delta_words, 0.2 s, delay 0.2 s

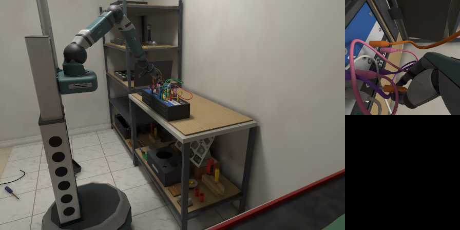R -78 370 1707, 66 75 2, 2 -4 100, 3, tips 15 33 124, 17 56 126, 7 45 62. Base. Camera 1339, 0 35 94, 100 0 0

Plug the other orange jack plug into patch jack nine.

R right 4 down 8 away 1 tipaway 2 cw 3 tipleft 3 close 3t501511497i501488496m500500500 B500500500
